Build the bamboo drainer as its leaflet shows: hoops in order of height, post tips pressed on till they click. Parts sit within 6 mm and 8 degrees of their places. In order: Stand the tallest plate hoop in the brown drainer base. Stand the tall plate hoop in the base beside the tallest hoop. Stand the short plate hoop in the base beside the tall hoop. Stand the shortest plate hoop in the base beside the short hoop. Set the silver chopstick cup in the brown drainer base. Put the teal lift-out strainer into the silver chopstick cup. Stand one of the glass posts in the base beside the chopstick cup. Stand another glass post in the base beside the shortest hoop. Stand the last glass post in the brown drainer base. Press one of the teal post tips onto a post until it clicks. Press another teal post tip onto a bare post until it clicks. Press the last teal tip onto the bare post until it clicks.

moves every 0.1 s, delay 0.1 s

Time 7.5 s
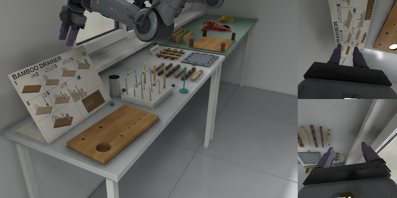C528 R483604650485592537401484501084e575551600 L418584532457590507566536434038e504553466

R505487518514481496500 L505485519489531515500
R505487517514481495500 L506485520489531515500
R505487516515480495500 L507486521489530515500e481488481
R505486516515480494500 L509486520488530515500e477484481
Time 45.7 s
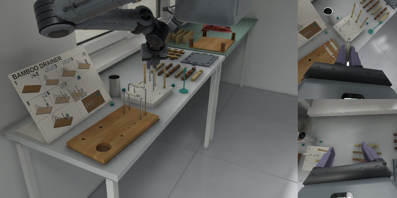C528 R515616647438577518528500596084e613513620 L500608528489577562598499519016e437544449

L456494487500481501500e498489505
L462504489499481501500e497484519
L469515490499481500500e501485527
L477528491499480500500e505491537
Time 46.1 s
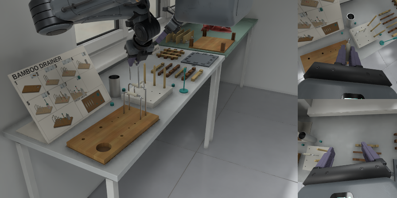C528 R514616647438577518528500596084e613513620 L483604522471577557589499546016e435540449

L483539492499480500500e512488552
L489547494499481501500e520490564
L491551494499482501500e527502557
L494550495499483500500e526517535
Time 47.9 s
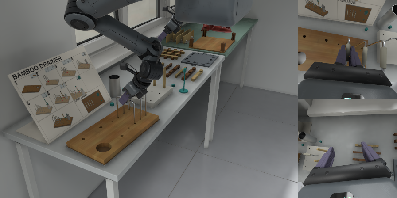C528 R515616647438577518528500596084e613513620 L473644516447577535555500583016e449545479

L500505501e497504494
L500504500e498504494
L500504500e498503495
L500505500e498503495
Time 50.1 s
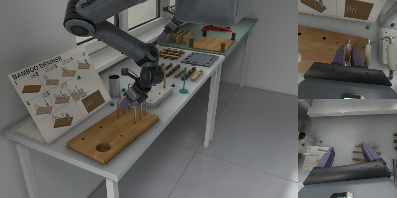C528 R515616647438577518528500596084e613513620 L474649517447577536555500583025e449549476

L516482493500500499513e501541453
L516480491e510557430
L511480493500501500500e522557423
L508480492e528545433
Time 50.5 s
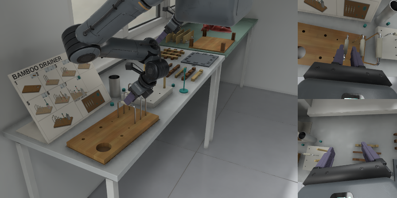C528 R515616647438577518528500596084e613513620 L480641515449578535555499583025e451564457

L506477495500504501500e520525453
L505471501499511501500e501502473
L503466507499516501500e489490484
L502465511498518500500e491490484
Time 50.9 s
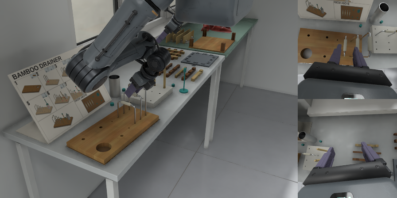C528 R515616647438577518528500596084e613513620 L482630514452578540565501576038e459576435

L503468513498518499500e495494484
L503472514498518500500e497498488
L501478517498519500500e497497494
L502486521498519499500
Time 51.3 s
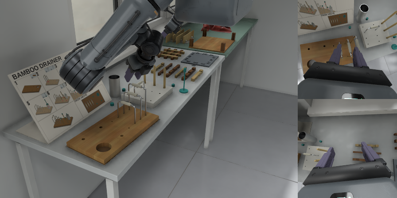C528 R515616647438577518528500596084e613513620 L483617520465580549583503555038e457574428

L502494525498518500500
L500501528498518500500
L502508530498518499500
L501514531499518499500
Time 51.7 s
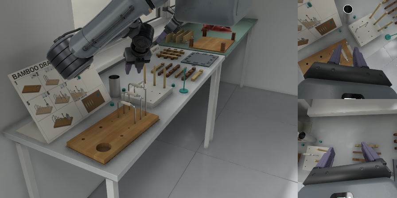C528 R515616647438577518528500596084e613513620 L483616531480582553595504530038e449566433

L502517533499519499500
L501518533498519499500
L501517533498518499500
L501518532498518499500
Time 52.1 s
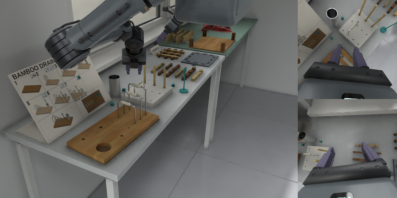C528 R515616647438577518528500596084e613513620 L484623546497584555600503501038e446562440

L501519531498518499500
L501518532498518499500
L501517532498518500500
L501518531498518500500
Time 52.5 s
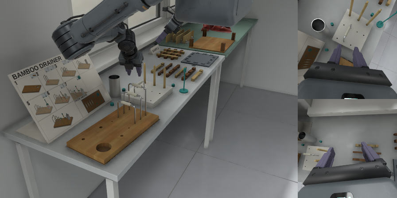C528 R515616647438577518528500596084e613513620 L484631560512585551596502473038e447560454

L501519530498516499500
L503521527498514499500
L504522522499510500500
L505520516
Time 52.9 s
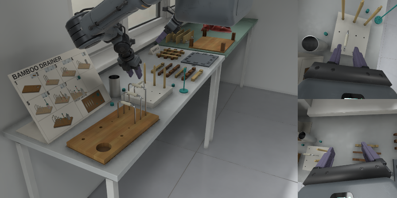C528 R514616647438577518528500596084e613513620 L485640573525587544587500451038e452558471

L504515509500501500500
L502507503
hold
L499500500
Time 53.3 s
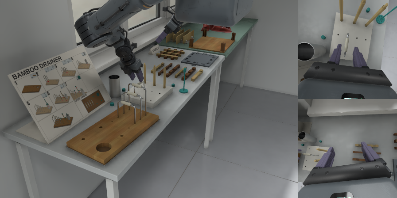C528 R515616647438577518528500596084e613513620 L486645577526587543586500449038e457559478

hold
hold
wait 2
L502507503
L504515507500500501500
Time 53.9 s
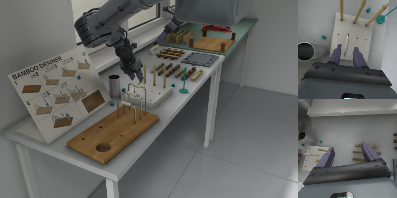C528 R515616647438577518528500596084e613513620 L486645577526587543586500449038e457559478

L507519509
L507521509
L505518509
L504513507
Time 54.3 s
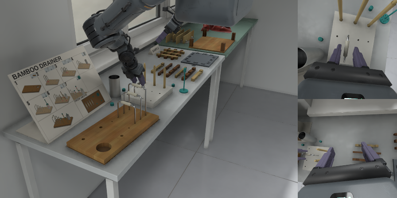C528 R515616647438577518528500596084e613513620 L489653580525587543586500449038e463561483

L502506503
hold
L499500500
L500500501500500500462
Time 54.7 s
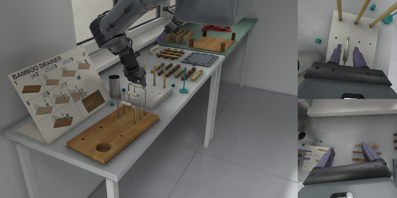C528 R515616647438577518528500596084e613513620 L490656582525587543586500449038e467562485

hold
hold
hold
hold
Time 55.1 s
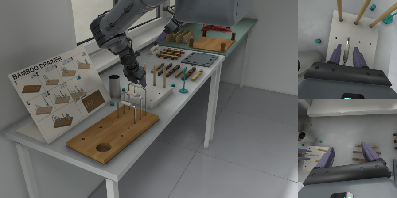C528 R515616647438577518528500596084e613513620 L490657582525587543586500449038e467562486

hold
hold
hold
hold
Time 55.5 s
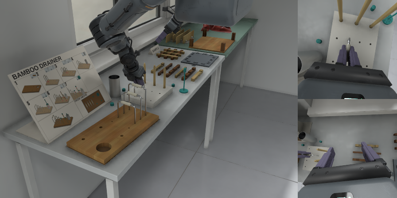C528 R514616647438577518528500596084e613513620 L489656583525587543586501449012e467562486

hold
L500500500
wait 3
L501500500500500500526
hold
L500500500
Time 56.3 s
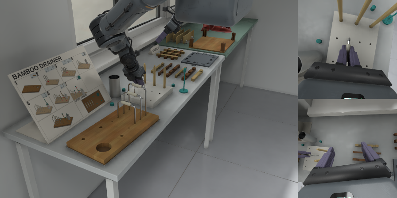C528 R515616647438577518528500596084e613513620 L489656583525587543586500449012e467562486

hold
hold
L500500500
hold
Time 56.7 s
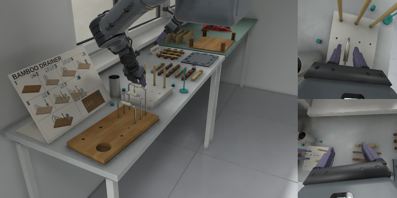C528 R515616647438577518528500596084e613513620 L489656582525587543586500449038e467562486

hold
L498493495
L496486491
L492479488
L493476488
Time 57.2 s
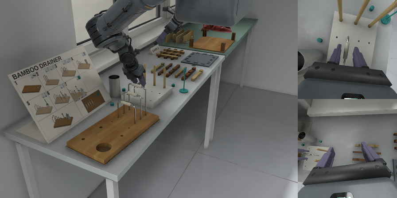C528 R515616647438577518528500596084e613513620 L489653580525587543586501449038e463561483

L495483492
L498492496499500500500
hold
hold
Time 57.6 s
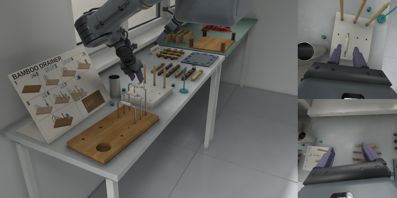C528 R515616647438577518528500596084e613513620 L486645577525587543586500449038e457559478

hold
hold
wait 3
L502507503
L505515507
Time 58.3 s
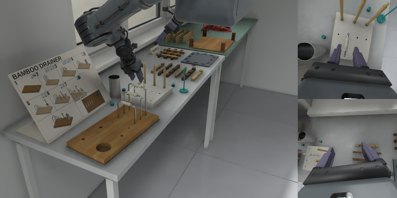C528 R515616647438577518528500596084e613513620 L486645577525587542586500449038e457559478

L507519510501500499500
L506520510
L504518508
L504512506
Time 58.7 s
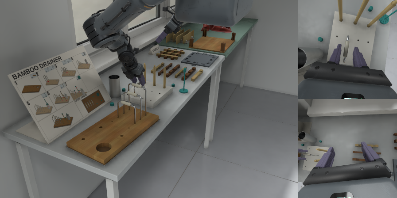C528 R515616647438577518528500596084e613513620 L489653580526587543586500449038e463561483

L502506503
hold
L500500500
L500500500500500500462
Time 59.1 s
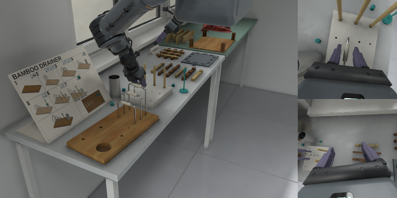C528 R515616647438577518528500596084e613513620 L490656582525587543586500449038e467562485

hold
hold
hold
hold
hold
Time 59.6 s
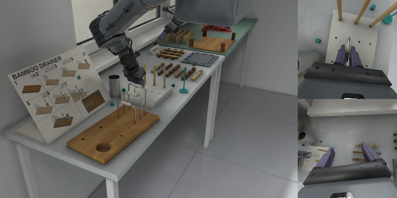C528 R515616647438577518528500596084e613513620 L490656582525587543586500449015e467562485

hold
hold
L500500499
hold
hold
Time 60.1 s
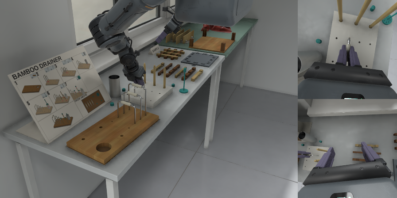C528 R515616647438577518528500596084e613513620 L489656582525586543586500449012e466562485

hold
L500500500500500500526
hold
hold
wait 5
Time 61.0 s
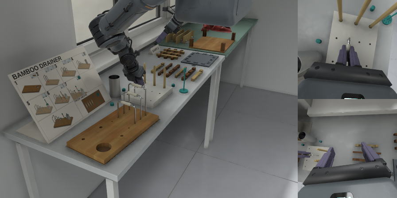C528 R515616647438577518528500596084e613513620 L489656582525586543586500449017e466562485

hold
hold
hold
hold
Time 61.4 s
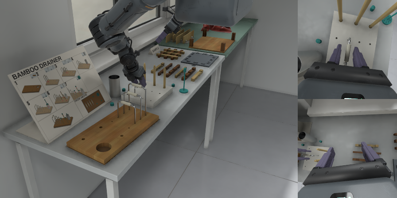C528 R515616647438577518528500596084e613513620 L489656582525586543586500449038e466562485

hold
L498494496
L496486491
L492479488
L492476488499500500500
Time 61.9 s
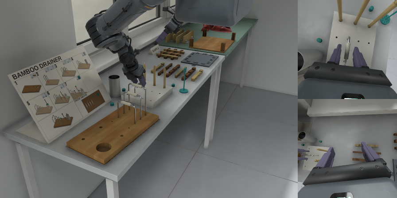C528 R515616647438577518528500596084e613513620 L489653580525586543586500449038e463561483

L495483491
L499492496
hold
hold
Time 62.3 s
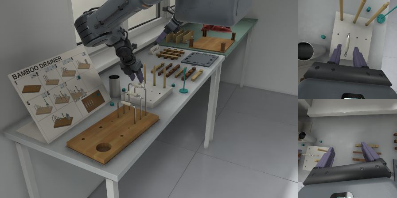C528 R515616647438577518528500596084e613513620 L487645576525587543586500449038e457559478

hold
hold
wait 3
L501507504
L503515508
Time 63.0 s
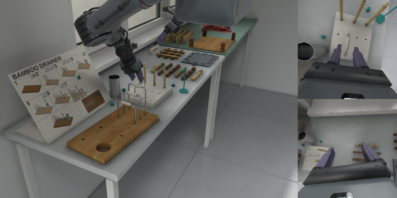C528 R515616647438577518528500596084e613513620 L486646577525587543586500449038e457558478

L506519510
L506520510501500501500
L505517508
L504512506
